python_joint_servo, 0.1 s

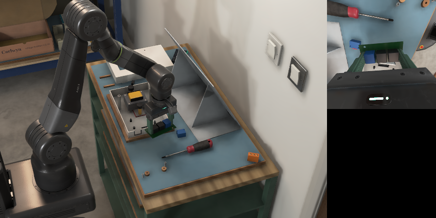R joints -17 31 102 0 47 93, 472 54 110, 0 -1 -100, -97 -24 0, 79. Torso joints 423. Base. Camera 19 -1194 1370, 26 70 -66, 94 -34 1
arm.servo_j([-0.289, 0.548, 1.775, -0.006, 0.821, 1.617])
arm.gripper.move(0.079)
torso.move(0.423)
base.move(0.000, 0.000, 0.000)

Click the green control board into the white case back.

arm.servo_j([-0.421, 0.550, 1.774, -0.006, 0.822, 1.854])
arm.gripper.move(0.069)
